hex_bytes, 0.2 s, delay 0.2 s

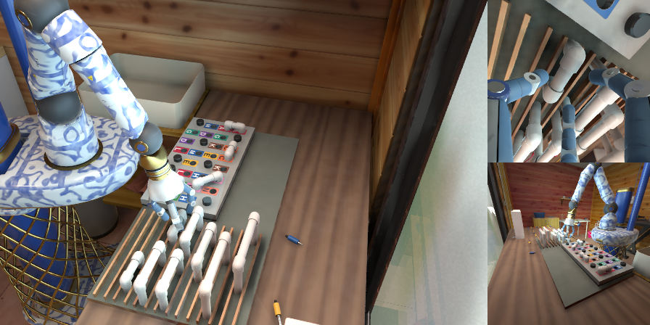R -166 838 757, 20 98 -5, 95 -21 -25, 56, tips 0 -36 146, 31 18 147, -31 18 147. Base. Camera 920, 0 65 76, 100 -1 0

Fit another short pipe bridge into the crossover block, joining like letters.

8037F482F800800800DBA8008358007D07E27F48357E97EE800800800
